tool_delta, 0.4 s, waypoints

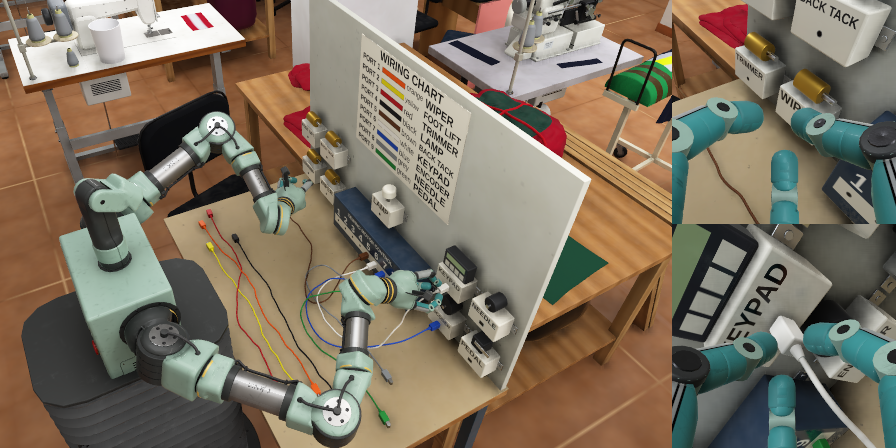R 263 1050 920, 80 42 42, -33 91 -26, 24, tips 0 -13 147, 20 10 146, -21 10 145. L -81 1064 1331, 25 25 94, 79 -62 -4, 24, tips 0 14 146, 20 -12 146, -20 -11 146. Base. Camera 1287, 2 68 74, 100 -2 0

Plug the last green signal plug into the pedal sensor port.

R515451460488536524499t500500500i499501500m501501501 L500500500500500500501t500500500i500500499m501500499 B500500500
